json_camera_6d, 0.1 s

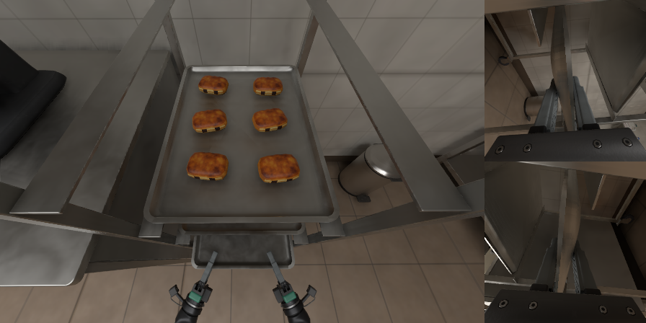R 103 352 620, -40 -80 44, 2 48 88, 20. L -102 353 622, 40 -81 44, -1 -48 -88, 20. Base. Head 0 60. Camera 1245, 0 -50 -87
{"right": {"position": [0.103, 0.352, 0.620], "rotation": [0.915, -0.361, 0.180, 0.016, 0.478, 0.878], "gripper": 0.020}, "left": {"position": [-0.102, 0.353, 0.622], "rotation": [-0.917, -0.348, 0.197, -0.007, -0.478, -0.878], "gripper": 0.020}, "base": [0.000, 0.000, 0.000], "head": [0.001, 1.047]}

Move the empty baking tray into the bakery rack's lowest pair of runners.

{"right": {"position": [0.104, 0.352, 0.616], "rotation": [0.915, -0.363, 0.178, 0.007, 0.455, 0.891], "gripper": 0.000}, "left": {"position": [-0.103, 0.353, 0.620], "rotation": [-0.917, -0.354, 0.185, -0.004, -0.455, -0.891], "gripper": 0.000}, "base": [0.015, 0.000, 0.000], "head": [0.001, 1.047]}
